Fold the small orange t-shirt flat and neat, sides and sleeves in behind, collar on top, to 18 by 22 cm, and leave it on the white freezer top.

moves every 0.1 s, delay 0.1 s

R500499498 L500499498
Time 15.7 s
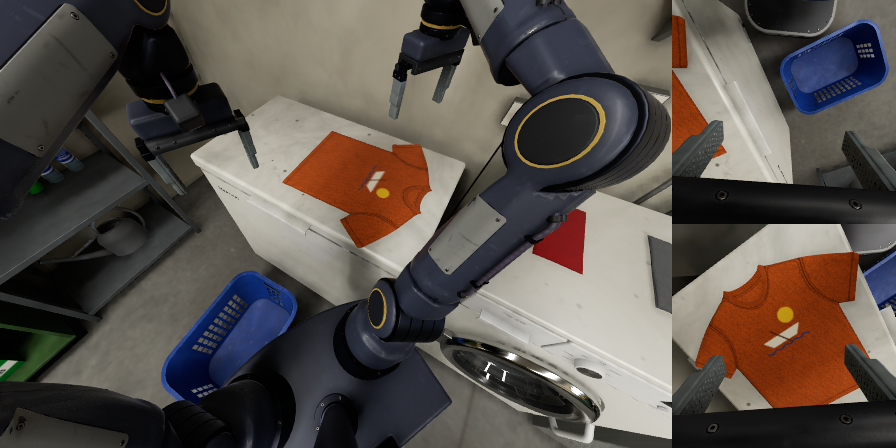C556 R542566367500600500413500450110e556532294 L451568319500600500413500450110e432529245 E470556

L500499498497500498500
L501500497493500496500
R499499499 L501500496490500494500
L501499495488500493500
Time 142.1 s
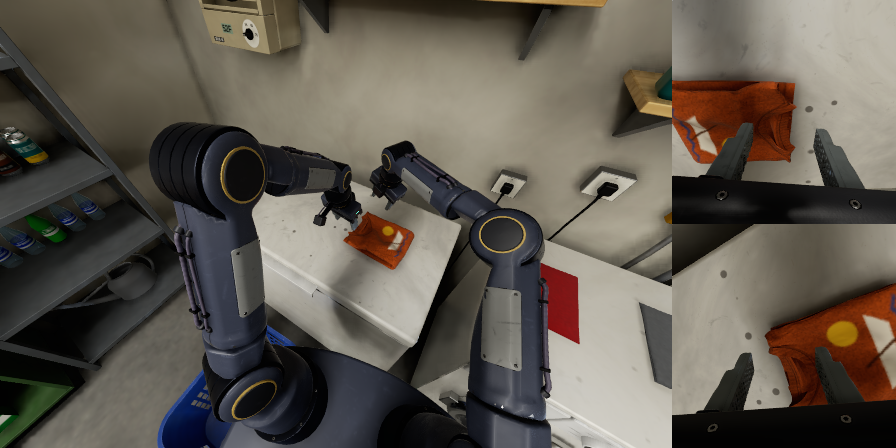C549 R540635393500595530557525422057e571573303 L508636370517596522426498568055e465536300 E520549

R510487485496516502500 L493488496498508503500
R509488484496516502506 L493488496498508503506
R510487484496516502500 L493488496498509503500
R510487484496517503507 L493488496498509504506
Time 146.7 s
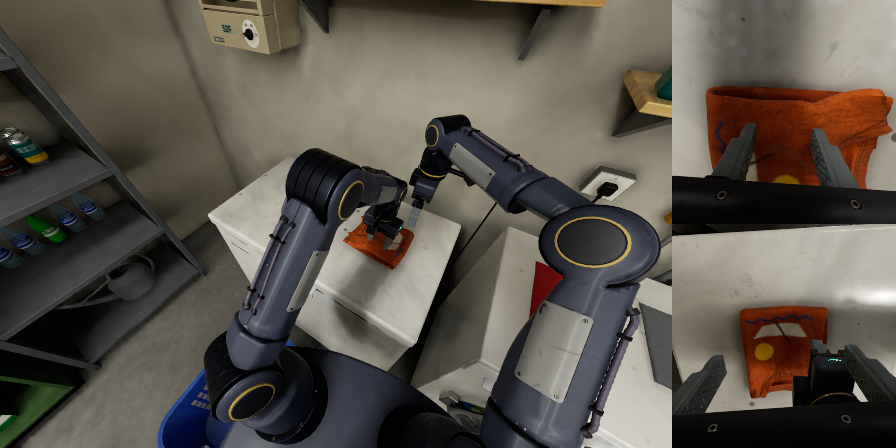C549 R559617364500600499448500415110e580557288 L537657363500600500420500560049e498554312 E520549

L502501499500499500500
hold
hold
L499500499
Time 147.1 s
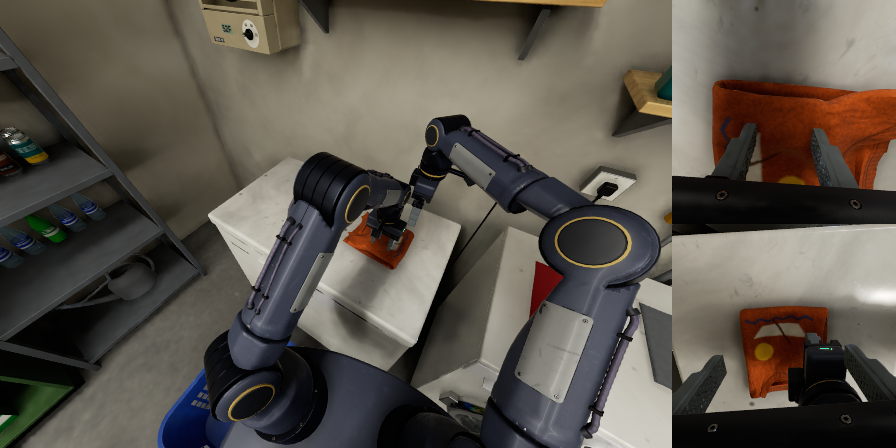C549 R559617364500600499448500415110e580557288 L538658363500600500419500559049e498554312 E520549

L499502499
L499504500
L500505500
L500505499
L499505499
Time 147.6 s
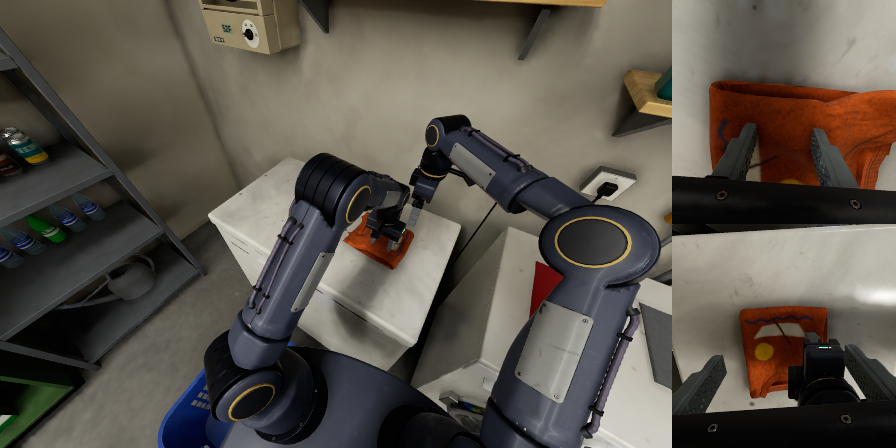C549 R559617364500600499448500415110e580557288 L538660363500600500419500559049e499555313 E520549

L499505499
L500505499
L500505499
L499505499
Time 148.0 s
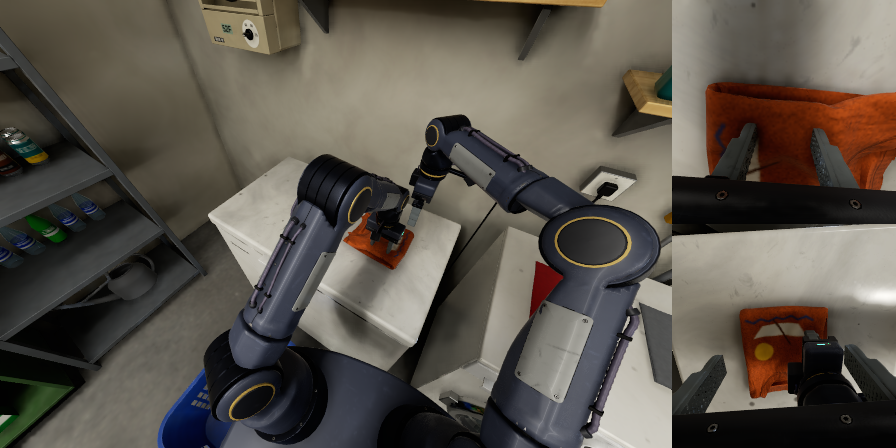C549 R559617364500600499448500415110e580557288 L538662363500600500419500559049e500556314 E520549

L499505499
L499505499
L499505499
L499506499
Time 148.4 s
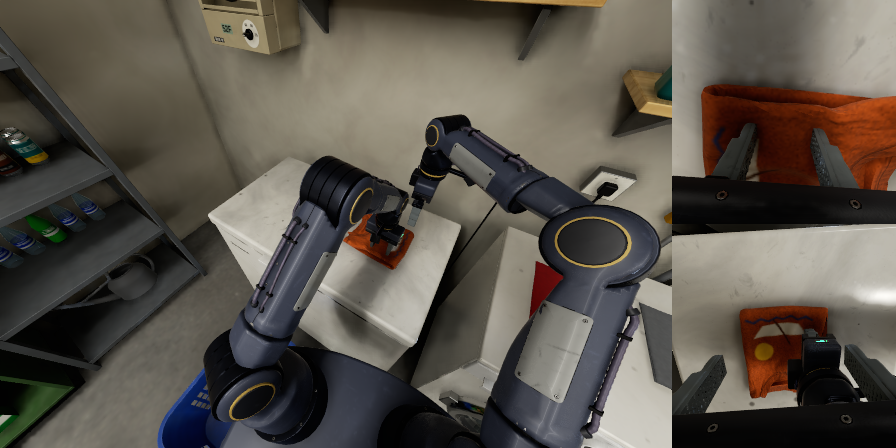C549 R559617364500600499448500415110e580557288 L538665363500600500419500559049e500557314 E520549

L500506499
L500506499
L499505499
L500499499
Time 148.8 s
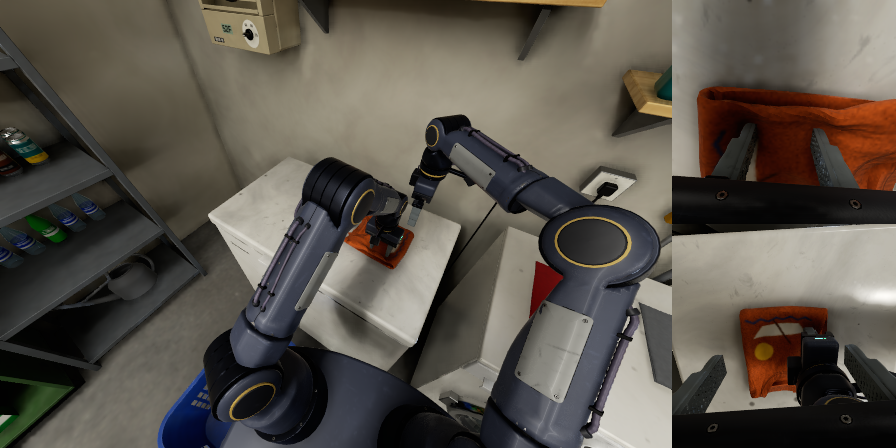C549 R559617364500600500448500415110e580557288 L538667363500600500419500559049e501558315 E520549

L499499499
hold
hold
hold
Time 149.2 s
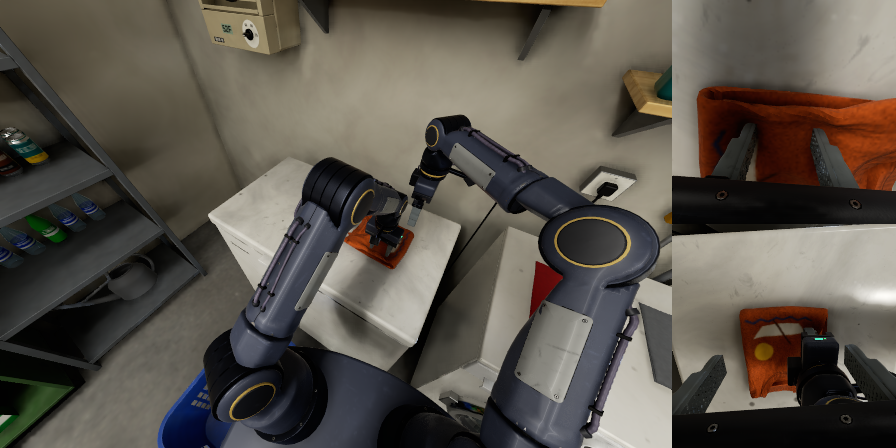C549 R559617364500600499448500415110e580557288 L538666363500600500419500559049e501558315 E520549

hold
L499497499502500498500
L499492499505500496500
L499488499506500495500
L500486499507500494500
L500484499507500492500
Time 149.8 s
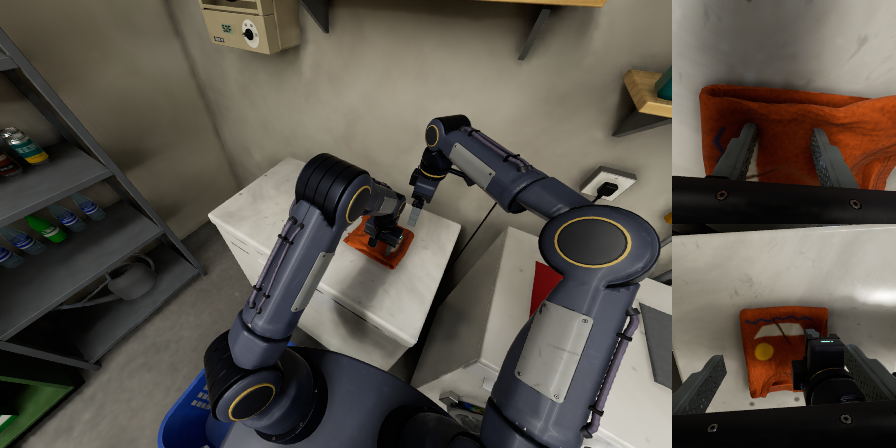C549 R559617364500600499448500415110e580557288 L538663363506600507419501559049e497553311 E520549

L499483499506500491500
L495481502503500492500
L490480505502500494504
L487482504501502497500
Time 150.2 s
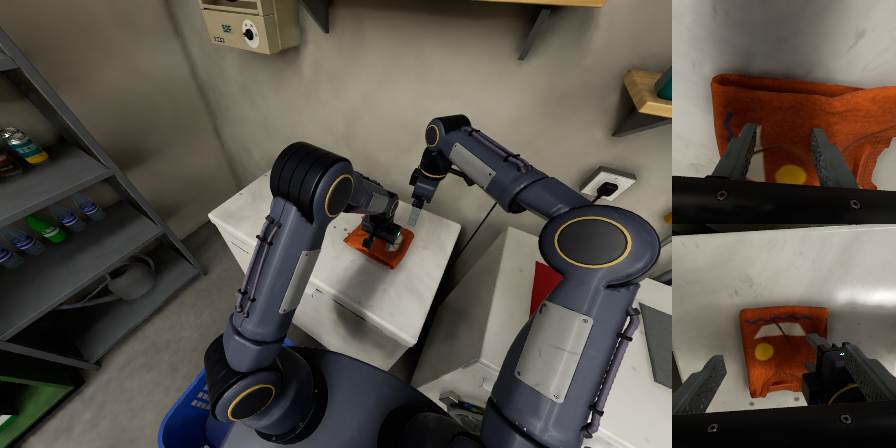C549 R559617364500600499448500415110e580557288 L537656364517598514419506559049e488546309 E520549

L485485501500505500510
L483485500499508503500
L481483499499509503508
L478481499499511504500
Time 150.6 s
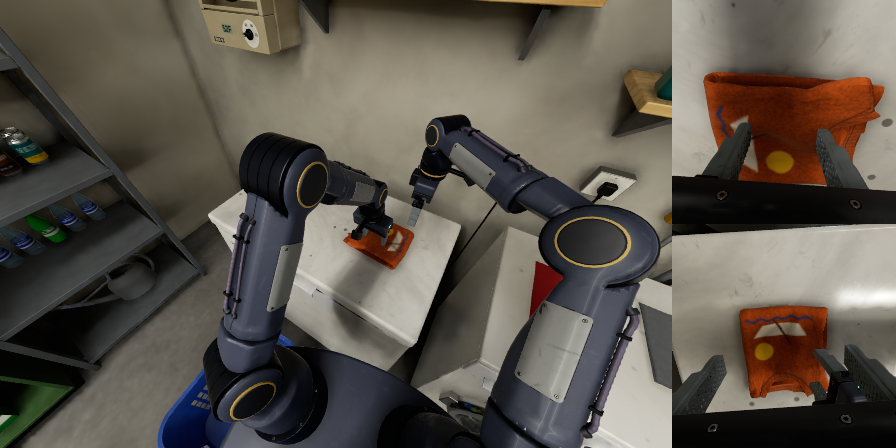C549 R559617364500600499448500415110e580557288 L530649365518598512425506565066e480543308 E520549

L475480499499512504508
L475478499498512504500
L473477499498513504509
L472476499499513505500
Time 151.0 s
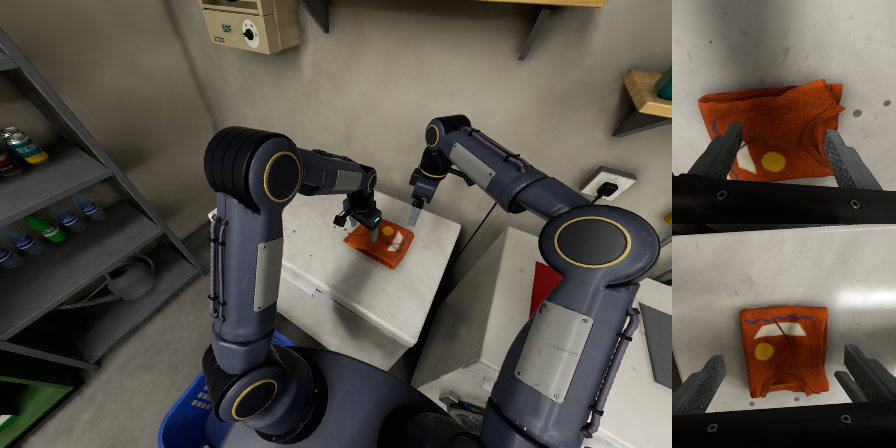C549 R559617364500600499448500415110e580557288 L520640365514599507437503578082e471540306 E520549

L470476499499513505508
L472476499499513505500
L472477499498513505508
L474478499498513504500
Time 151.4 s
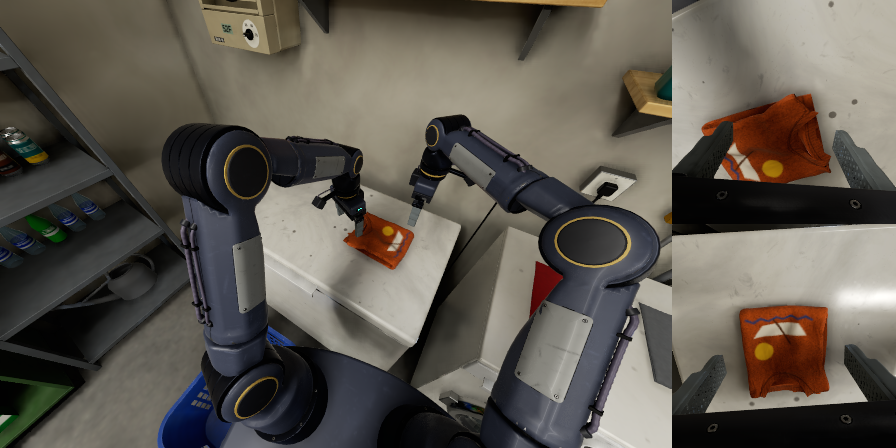C549 R559617364500600499448500415110e580557288 L508630365508600504453501588099e463537303 E520549

L475478499499512504505
L477480499499511504500
L480482499499510503505
L482485500499508503500
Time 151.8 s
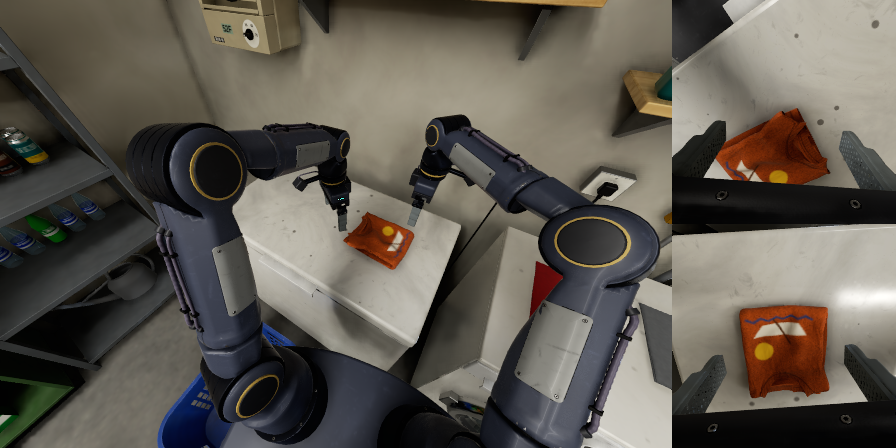C549 R559617364500600499448500415110e580557288 L497621365503600500470500595110e457536300 E520549

L485488500499506503500
L492492499500504502500
hold
hold
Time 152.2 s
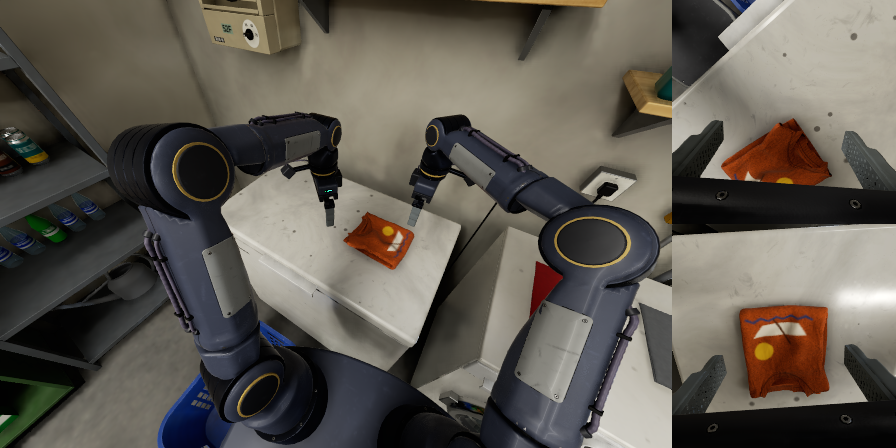C549 R559617364500600499448500415110e580557288 L492617365500600500478500597110e456536299 E520549

L500500499
hold
hold
hold
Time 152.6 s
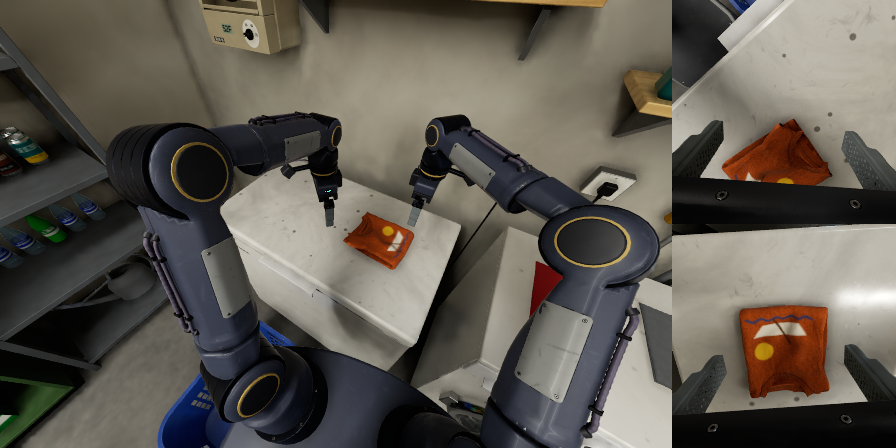C549 R559617364500600499448500415110e580557288 L492617365500600500478500597110e456536300 E520549

hold
hold
hold
hold
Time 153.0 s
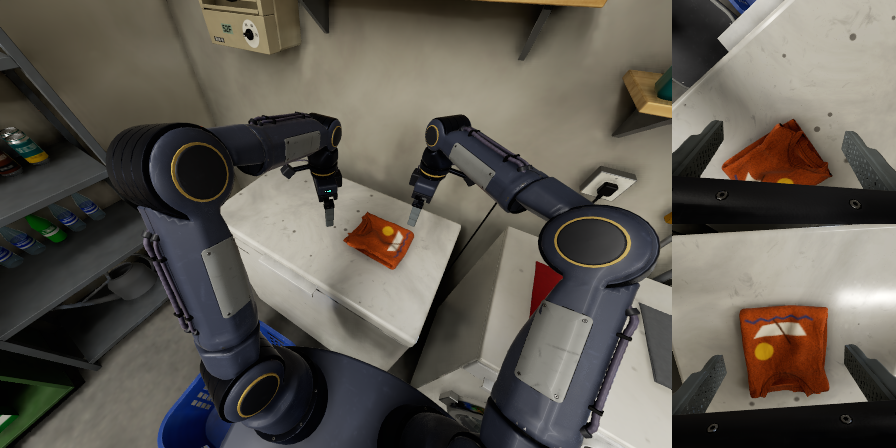C549 R559617364500600499448500415110e580557288 L492617365500600500477500597110e456536300 E520549

done
